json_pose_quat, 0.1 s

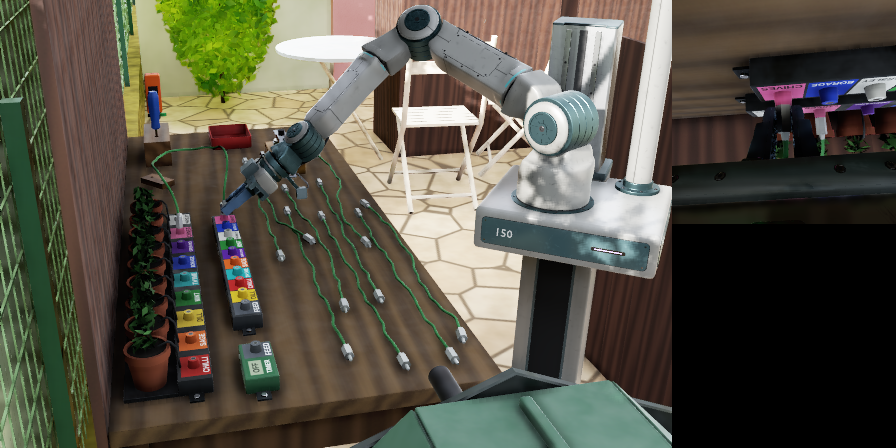R 267 -658 57, 49 -62 -62, 78 62 0, 14. Base. Camera 1598 255 699, -83 -40 -39, -44 90 0
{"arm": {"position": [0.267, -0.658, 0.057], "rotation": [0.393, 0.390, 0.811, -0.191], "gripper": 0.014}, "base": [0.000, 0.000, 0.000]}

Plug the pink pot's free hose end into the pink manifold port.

{"arm": {"position": [0.267, -0.659, 0.056], "gripper": 0.029}}
